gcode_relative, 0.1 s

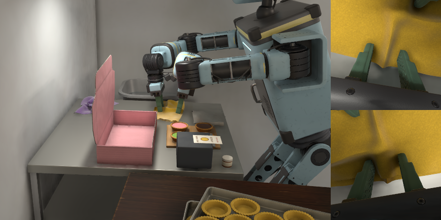R 484 -102 15, -18 2 -98, 12 99 0, 36. L 404 -91 15, 19 -2 -98, -13 -99 0, 37. Base. Camera 460 1450 580, 0 -94 -35, -100 -1 3

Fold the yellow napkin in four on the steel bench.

T1 G91 G1 X0.0 Y0.0 Z0.0 A0.0 B0.0 C0.0 S36.2
T2 G91 G1 X0.0 Y0.0 Z0.0 A0.0 B0.0 C0.0 S36.5
